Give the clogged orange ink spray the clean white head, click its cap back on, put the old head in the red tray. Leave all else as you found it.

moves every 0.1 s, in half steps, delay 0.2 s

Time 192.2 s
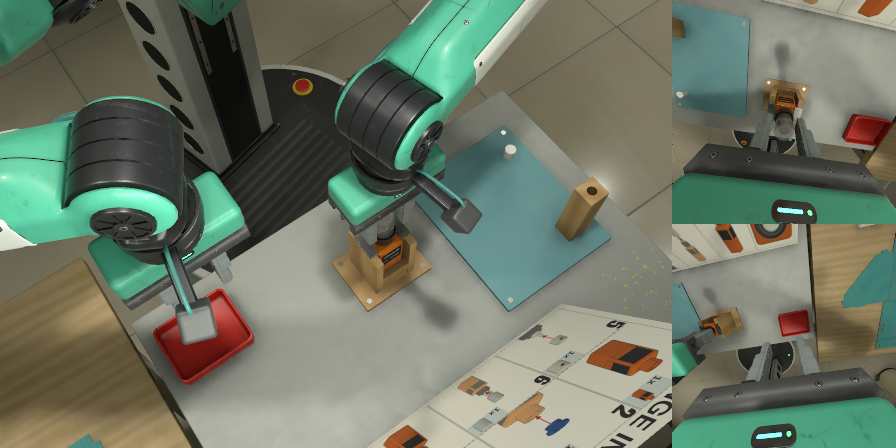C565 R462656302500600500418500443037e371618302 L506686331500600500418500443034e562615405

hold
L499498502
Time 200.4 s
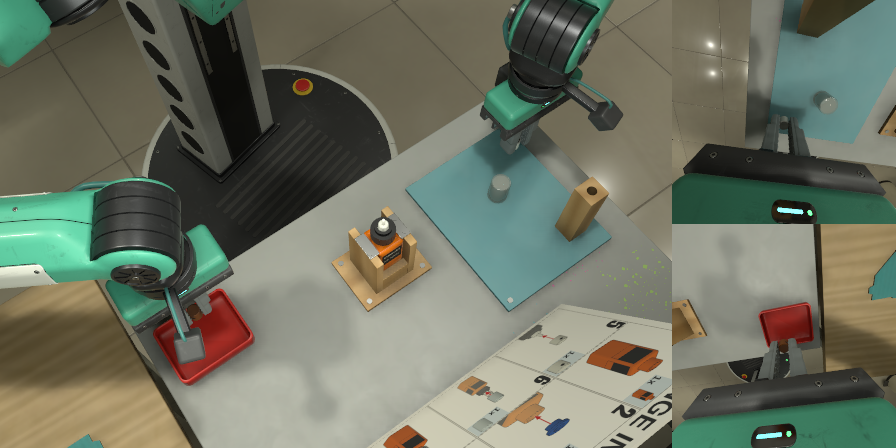C565 R452694309500600500418500443014e359636308 L550706371499600500418499443014e596624449

L458414463
L447426453
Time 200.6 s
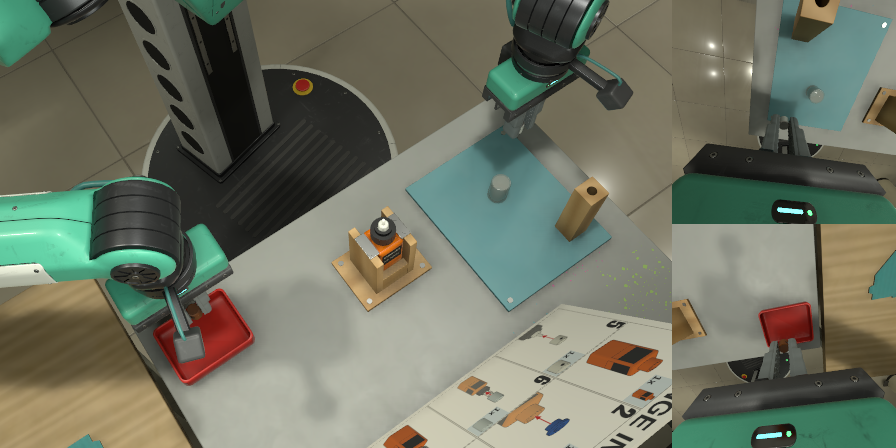C565 R452694309500600500418500443014e359636308 L549695370499600500418499443014e595618449

L436440444
L429452439e453470425
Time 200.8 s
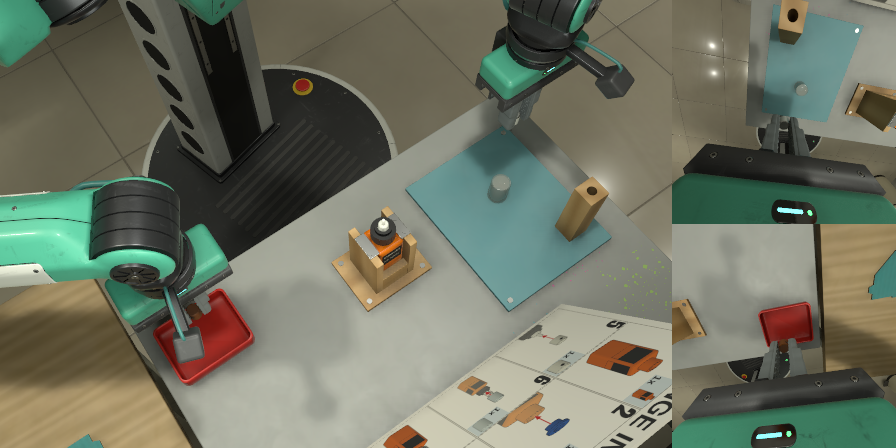C565 R452694309500600500418500443014e359636308 L544686366499600500418499443014e592613445

L425462437
L425470434
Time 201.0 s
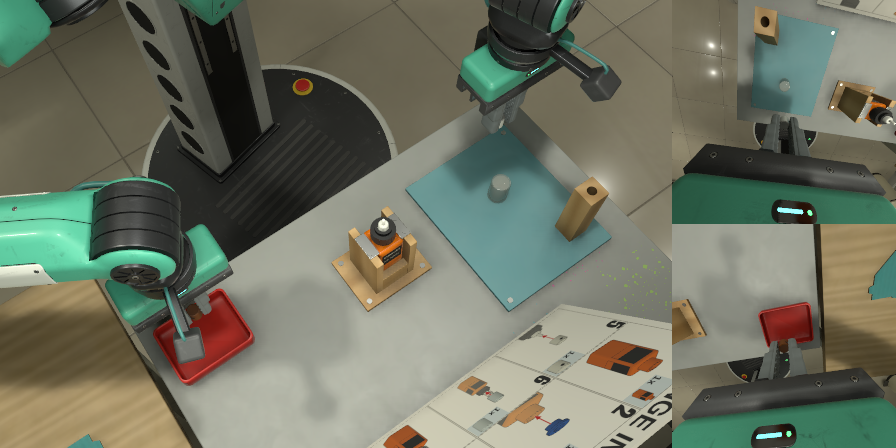C565 R452694309500600500418500443014e359636308 L538679360499600500418500443014e588610437

L424480432
L422486431
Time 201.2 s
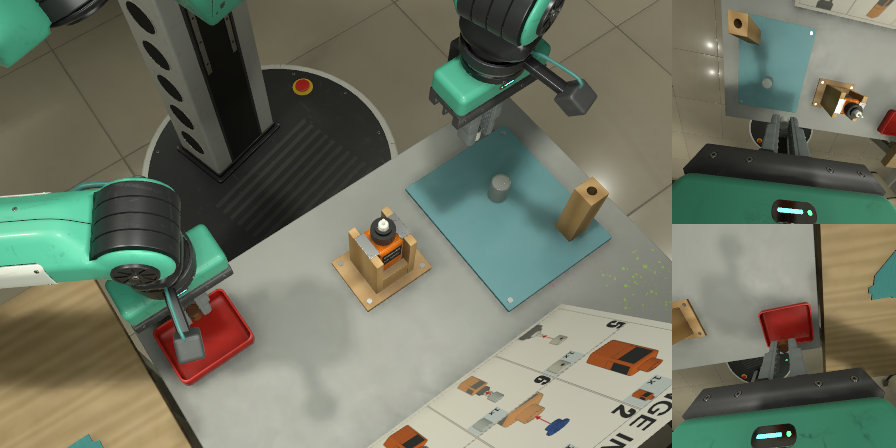C565 R452694309500600500418500443014e359636308 L530675353500600500418500443014e582607429

L423496434
L429506439
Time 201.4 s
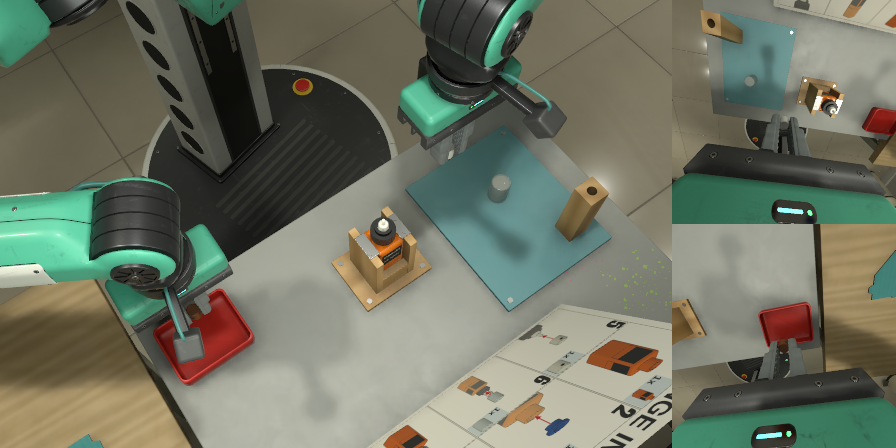C565 R452694309500600500418500443014e359636308 L521673345500600500418500443014e576606421

L451522458498500499500
L476530480
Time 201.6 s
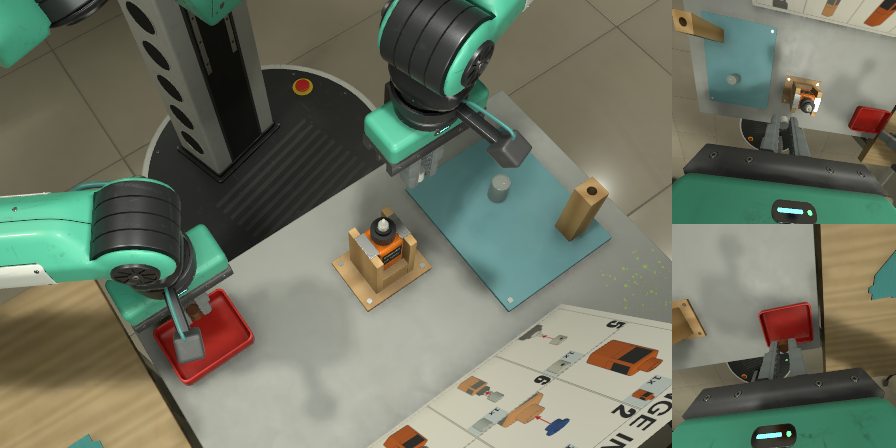C565 R452694309500600500418500443014e360636308 L513672338500600501418500443014e569607413

L494522495
Le495500496
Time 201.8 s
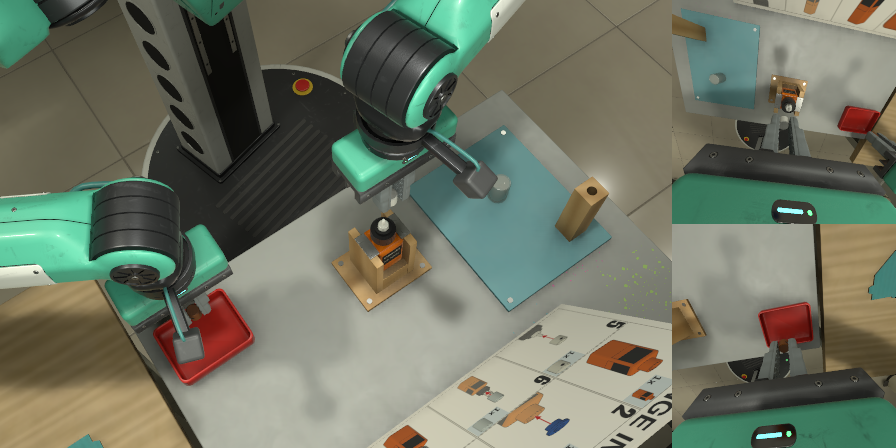C565 R452694309500600500418500443014e360636308 L508673333500600501418500443014e563609407

hold
hold
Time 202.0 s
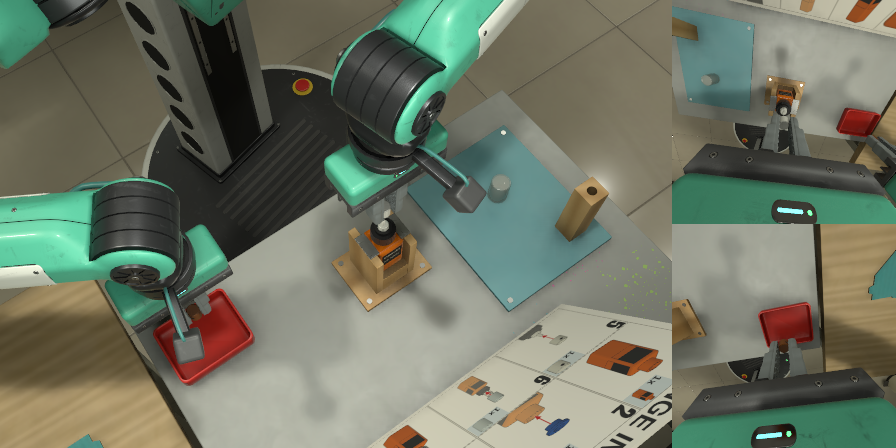C565 R452694309500600500418500443014e360636308 L506677332500600500418500443014e562610406

L498506504
L500514504
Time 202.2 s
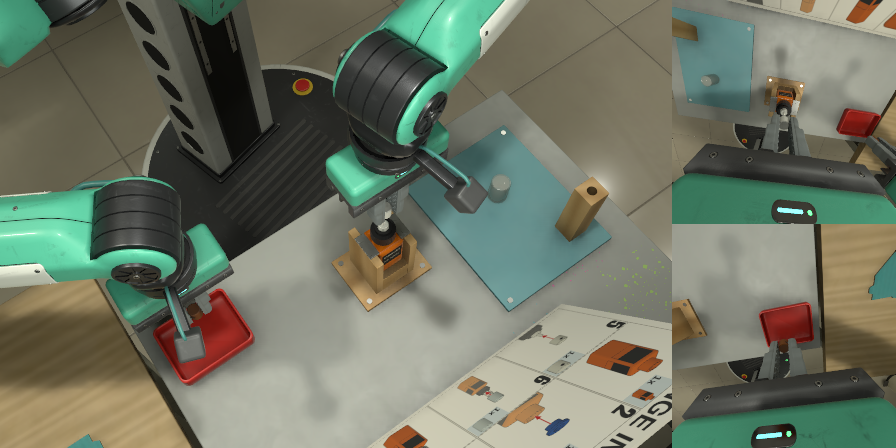C565 R452694309500600500418500443014e360636308 L506677332500600500418500443014e562609406

L500516504
L501512503
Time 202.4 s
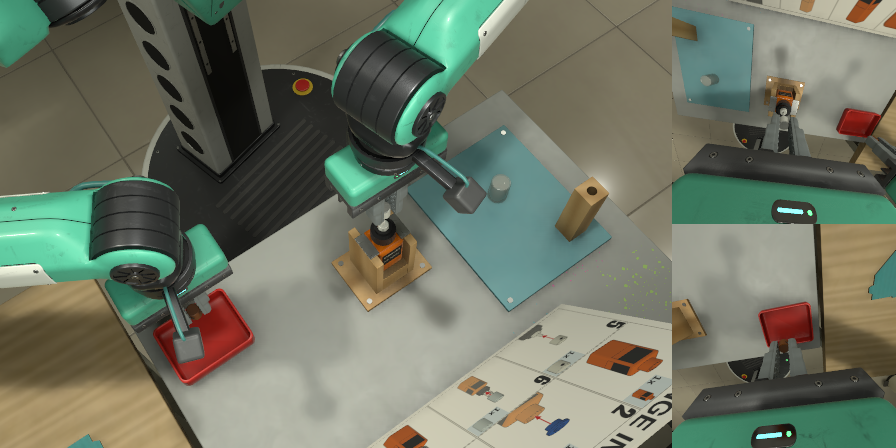C565 R452694309500600500418500443014e360636308 L506678332500600500418500443014e562610406

L501510503
L501508503
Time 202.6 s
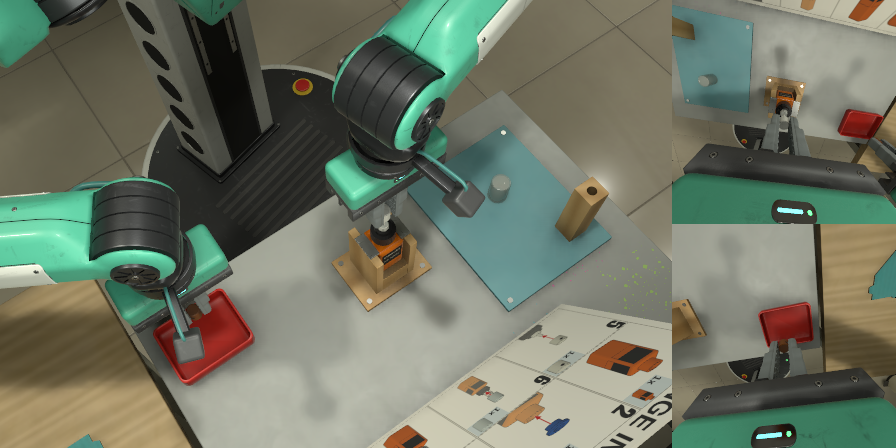C565 R452694309500600500418500443014e360636308 L506680332500600500418500443014e562611406

L498508504
L498508504
